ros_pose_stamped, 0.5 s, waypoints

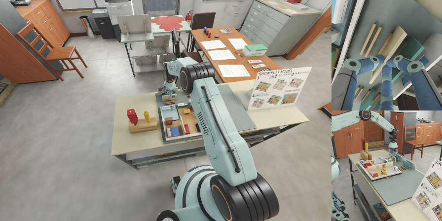R 652 66 73, 0 0 -100, 100 1 0, 1, tips 0 -12 146, 5 4 145, -6 4 145. Base. Camera 39 198 774, 55 -9 -83, -17 -99 0
pose: {position: {x: 0.6515, y: 0.0660, z: 0.0734}, orientation: {x: -0.704, y: -0.710, z: 0.000, w: 0.000}}
gripper: {position: 0.0013}
thumb: {thumb_x: 0.0000, thumb_y: -0.0124, thumb_z: 0.1457}
index: {index_x: 0.0045, index_y: 0.0040, index_z: 0.1452}
middle: {middle_x: -0.0063, middle_y: 0.0041, middle_z: 0.1449}
base: {forward: 0.0000, left: 0.0000, turn_left: 0.000}

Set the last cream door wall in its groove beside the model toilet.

pose: {position: {x: 0.6420, y: 0.0639, z: 0.1209}, orientation: {x: -0.736, y: -0.677, z: -0.003, w: 0.002}}
gripper: {position: 0.0156}
thumb: {thumb_x: 0.0000, thumb_y: 0.0085, thumb_z: 0.1336}
index: {index_x: -0.0171, index_y: -0.0108, index_z: 0.1267}
middle: {middle_x: 0.0164, middle_y: -0.0092, middle_z: 0.1267}
